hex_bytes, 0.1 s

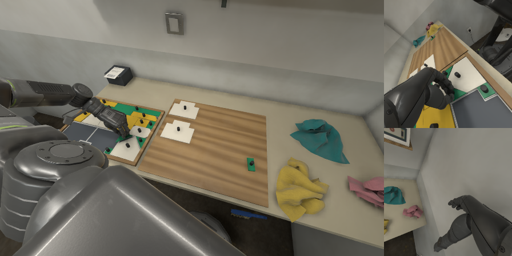R 583 -22 -29, 0 100 0, 89 0 45, 96, tips 15 -12 123, 21 106 124, 4 106 125, -13 107 122, -28 104 102. L -323 560 399, 3 100 -1, -97 4 25, 5, tips 15 -36 124, 24 -57 125, 7 -54 125, -10 -43 56, -22 -42 51. Base. Head 33 52. Camera 601, 0 79 61, 100 0 0

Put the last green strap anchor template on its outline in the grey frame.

8008008008008008000008008008008008008008008008008008008008008008007F480380D800800800FFF800800800800800800800800800800800800800800800800800800800800
